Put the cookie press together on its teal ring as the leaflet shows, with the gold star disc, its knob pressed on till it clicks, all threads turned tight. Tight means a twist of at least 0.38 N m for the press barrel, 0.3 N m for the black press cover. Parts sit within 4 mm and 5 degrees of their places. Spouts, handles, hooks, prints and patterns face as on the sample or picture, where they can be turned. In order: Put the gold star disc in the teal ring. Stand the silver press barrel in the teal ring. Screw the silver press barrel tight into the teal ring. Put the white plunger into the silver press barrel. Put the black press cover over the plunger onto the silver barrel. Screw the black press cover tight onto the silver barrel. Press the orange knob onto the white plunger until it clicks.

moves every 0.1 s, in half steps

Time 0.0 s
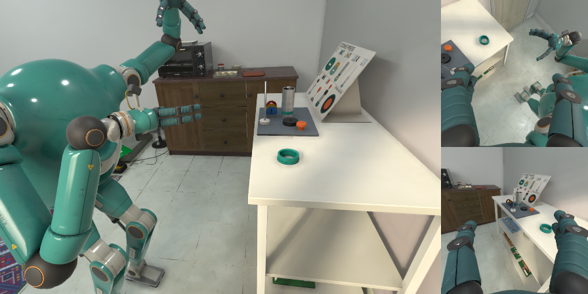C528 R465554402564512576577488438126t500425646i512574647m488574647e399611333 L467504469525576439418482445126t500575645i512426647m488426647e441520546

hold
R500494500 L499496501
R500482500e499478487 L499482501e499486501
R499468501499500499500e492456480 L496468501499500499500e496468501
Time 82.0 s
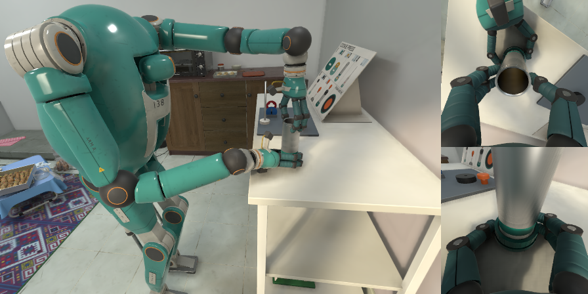C528 R547605419579529554559488420062t500461645i512537646m488543647e430589367 L548578420500600500484500599044t500530645i512470646m488469646e513519486

L503512500500612497500
L503512500500612497500
Rt500503500i500498500 L503512500500612500500
L504512499500612500500
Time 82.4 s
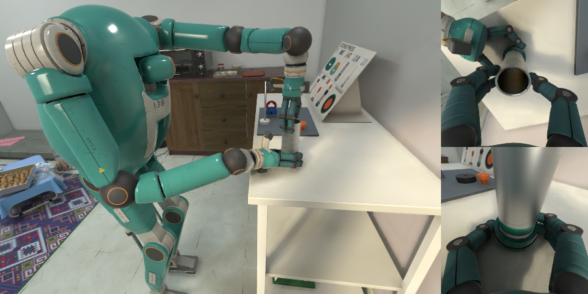C528 R547605419579529554559488420062t500461645i512537646m488543647e430589367 L548578420500600500563500578044t500530645i512469646m488469646e513519486

R500500500500498500500 L503512497500614497500e501494499
Rt500506500m500492499 L499512496500610500500e501494499
Rt500507499i500497500m500491499 L499512496500590500500e500500497
Rt500508499i500496500m500489499 L497512497500566500500e499502499
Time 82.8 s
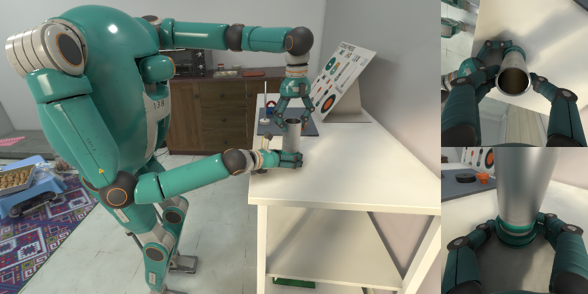C528 R547605418579529554559488420063t500460646i512537646m488543646e429589367 L549578420500600500599500513044t500530645i512470646m488469646e513517486

Rm500490500 L496512498500538500500
Rt500506499i500497500m500491500
Rt500505499i500498500m500492500
Rt500504500i500499500m500493501
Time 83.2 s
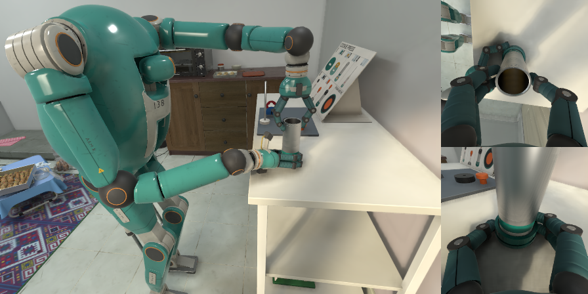C528 R547605418580529553558488419062t500460646i512537646m488543646e429589367 L549578420500600500600500498044t500530645i512470646m488469646e513517486

Rt500507499i500497500m500490500
Rt500519496i500488498m500481498
Rt500532491i500478495m500471495
Rt500539486i500472493m500465493
hold
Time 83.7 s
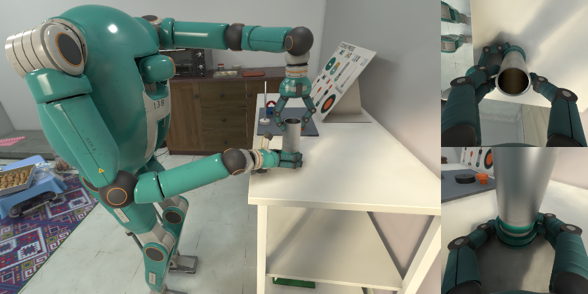C528 R547605419580529553558489419059t500463645i512535646m488543646e429589367 L549578420500600500600500498044t500530645i512470646m488469646e513517486

Rt500536488i500475494
Rt500534489i500476494m500467494 L499512499500510500500
R501502504t500532490i500477495 L499512499500536500500
Rt500531491i500478495m500468495 L497512497500558500500
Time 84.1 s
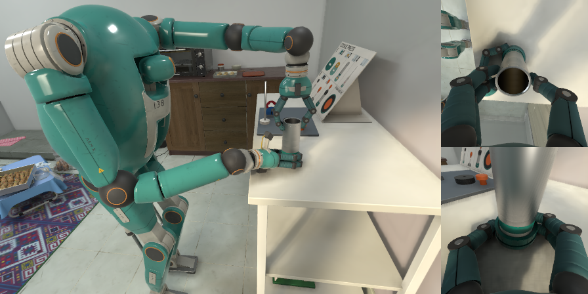C528 R547605418580529553557490419059t500462645i512534646m488542645e429589368 L549578420500600499599500483044t500530645i512469646m488469646e513517486

Rt500531491i500479496m500469495 L499512499500546500500
Rt500531491i500481497m500472496 L500512500501522499500
Rt500529491i500483497m500473496
Rt500528492i500485497m500474497
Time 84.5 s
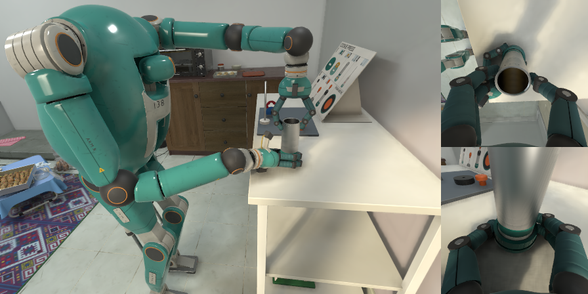C528 R548605419580529552557489418057t500462646i512533646m488541645e429590369 L548578419500600500596500472044t500530645i512468646m488469646e513517485

Rt500521495i500489498m500481498 Lt500473490i500523494m500523494
Rt500507499i500496500m500493500 L503510500t500490498i500508499m500508499
Rt500499500i500501500m500501500 L503506500t500501500i500499500m500499500
Rt500498500i500502500m500502500 L501502501t500502500i500498500m500498500
Rt500498500i500503500m500503500 L501500501t500504500i500498500m500498500
Rt500498500i500503500 L501496501t500504500i500497500m500497500
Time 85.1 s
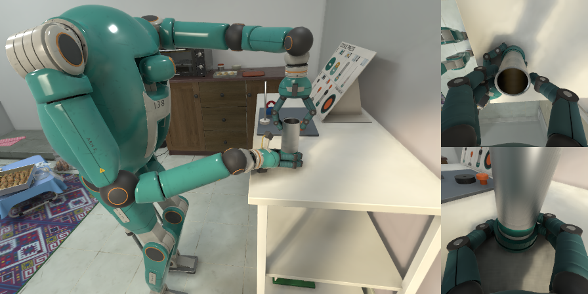C528 R548605419579529553558489420063t500459646i512535646m488544645e430589367 L548578420500600500595500470050t500532645i512465646m488465647e513517486

L500492500t500511500i500491500m500492500
Ri500502500 L500478500t500509501i500493501m500491500
L499462501499498501500t500495501i500505501m500504500
L495446513494484503500t500488500i500512500m500512500
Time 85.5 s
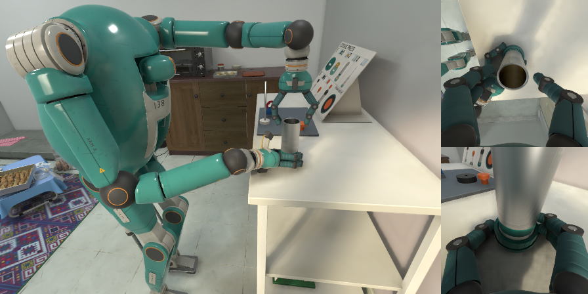C528 R547605419579529554559488420066t500458646i512537646m488545645e430589366 L548572420500600499595500470064t500540646i512460647m488459647e513514486

Rm500499500 L489442526488462505500t500488500m500512500
Rm500497500 L479462546478434509500t500490500i500512500m500512500e503498592
Ri500502500 L472488564471412516500t500495500i500505500m500505500e494520627
Rt500499500i500503501 L468500572467402520500t500496500i500505500m500505500e481532639
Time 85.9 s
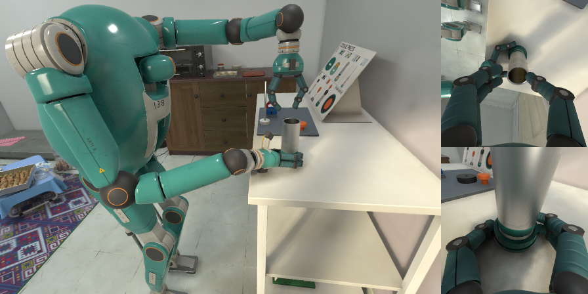C528 R547605419579529554559488420065t500458646i512538646m488544645e430589366 L544564429498599484599504515036t500526646i512474647m488473647e514514506

Rm500498501 L468504569466400523500t500497499e467534636
Rm500497501 L468504569465402527500t500491497i500507498m500507498
Ri500501500 L466506569463404531500t500498499i500502499m500502499
L466504569462406532500t500494499i500505499m500505499
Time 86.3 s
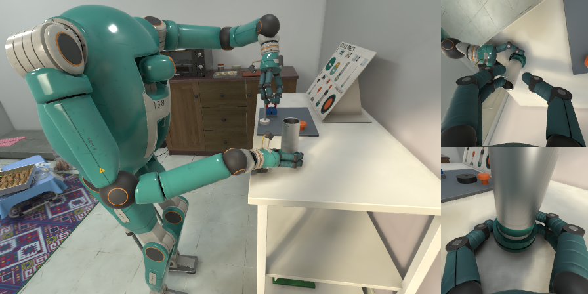C528 R547605419579529555559488420067t500457646i512540647m488542646e430589366 L537564443503591458560532574025t500520644i512478646m488478646e503521535

L467504571460408534500t500504502i500499501m500499501
L467506571456410538500
L470506571453412540500i500498501e395486604
L473506571450414540500
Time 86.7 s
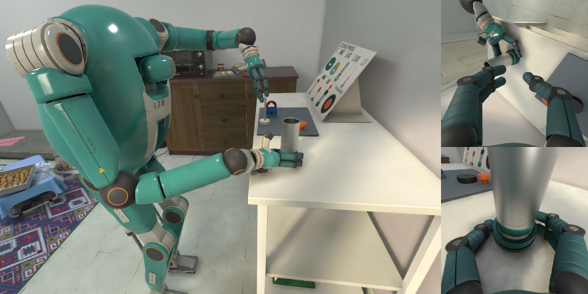C528 R547605419579529555560488420067t500457646i512541646m488542646e430589366 L530565459518576437491565576029t500523646i512478647m488477646e482521560

Rt500501499 L478504571446418541500
Rm500498499 L481506571441422543500
L487506574437424544500
L491506576431428544500
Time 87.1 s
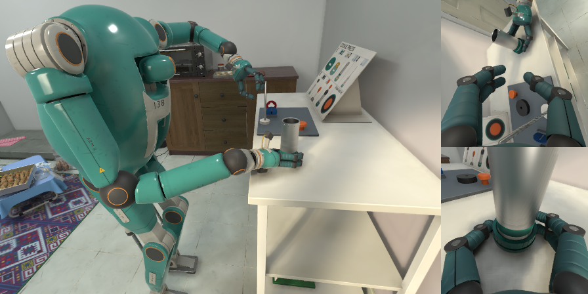C528 R547605419579529555560488420067t500457645i512541646m488541646e430589366 L526565475540555427436574520030t500524646i512477647m488477647e460510574

Rt500502500 L495506578429434541500e451434512
Rm500499500 L499506574430442536500e470454503
L501504569429448532500e480484502
L505506571426452529500e486506505
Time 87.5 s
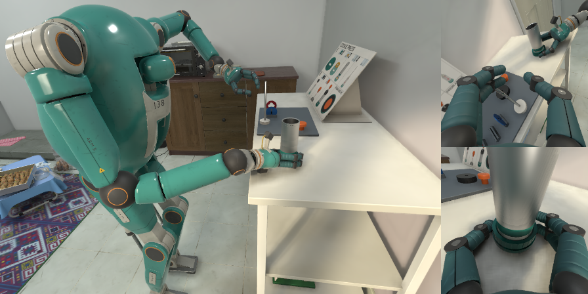C528 R547605419579529554559488420067t500457645i512541646m488541646e430589366 L526566491562530428424545453030t500524646i512477647m488477647e451499576

L505504574422456528500
Rt500502501 L509504557432466521500
L516502529454480512500
L517502509476490506500
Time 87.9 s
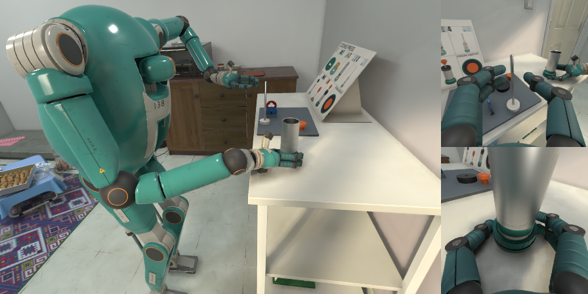C528 R547605419579529554559488420066t500458646i512541646m488542646e430589366 L528566503577508437436504423030t500524646i512477647m488477647e449506577

L508500500491496502500
Rt500501500
Rm500498501
Lt500499500i500501500m500501500
